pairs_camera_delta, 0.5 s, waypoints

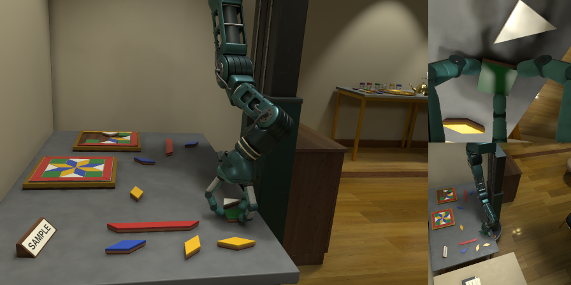R 50 173 927, -7 96 27, 100 8 -1, 49, tips 0 -33 143, 28 16 139, -28 16 139. Base. Camera 419, 7 -96 -27

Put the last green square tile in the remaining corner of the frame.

position x=+1 y=-15 z=-4 grip=-16 thumb thumb_x=+0 thumb_y=+4 thumb_z=-1 index index_x=-9 index_y=-5 index_z=-4 middle middle_x=+8 middle_y=-5 middle_z=-4 | base forward=+0 left=+0 turn_left=+0.0
